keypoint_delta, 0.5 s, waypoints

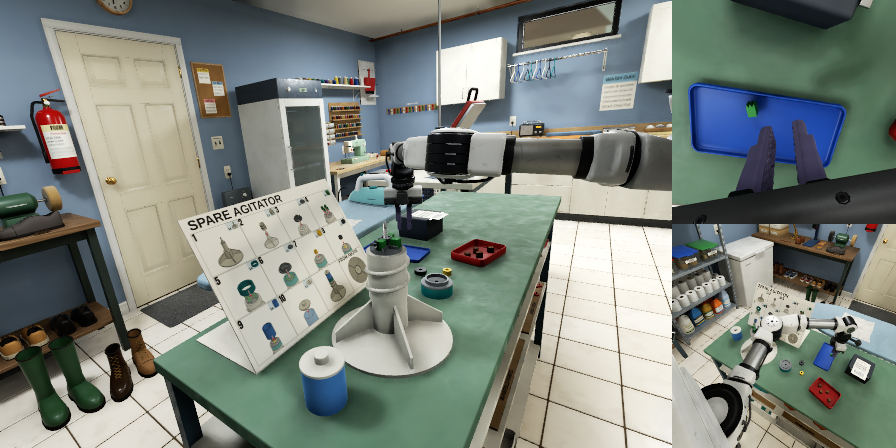R 185 320 991, 0 100 0, 97 0 -25, 18. Base. Camera 403, -3 29 96, 100 9 0

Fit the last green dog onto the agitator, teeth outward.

R469523521499499506497500499 B500500500
